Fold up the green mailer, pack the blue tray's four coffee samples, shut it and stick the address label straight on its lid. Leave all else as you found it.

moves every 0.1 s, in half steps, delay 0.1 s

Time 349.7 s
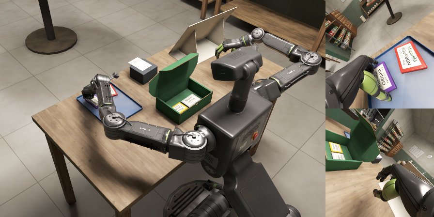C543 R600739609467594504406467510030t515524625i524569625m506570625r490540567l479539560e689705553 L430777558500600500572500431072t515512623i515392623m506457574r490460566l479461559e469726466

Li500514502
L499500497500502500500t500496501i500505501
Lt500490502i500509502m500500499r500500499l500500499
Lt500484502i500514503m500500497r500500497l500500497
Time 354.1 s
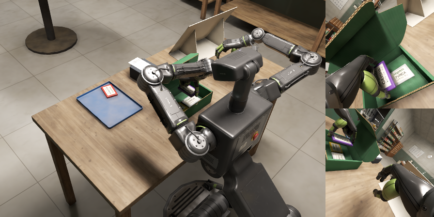C543 R600739609467594504406467510030t515524625i524569625m506570625r490540567l479539560e689705553 L552751558500600499570499428063t515506624i515401625m506455562r490458556l478458551e503692500

L511552524e517542526
L501566509e502552520
L497566501t502482502r500499500e493568517
L498556499e493570515
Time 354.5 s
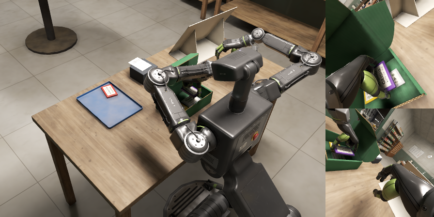C543 R600739609467594504406467510030t515524625i524569625m506570625r490540567l479539560e689705553 L556762565500600500569499428063t515506624i515401625m506455562r490458556l478458551e508702506

L499544497e495560509
L499532497e498542506
L499522497e499532504
L501508498
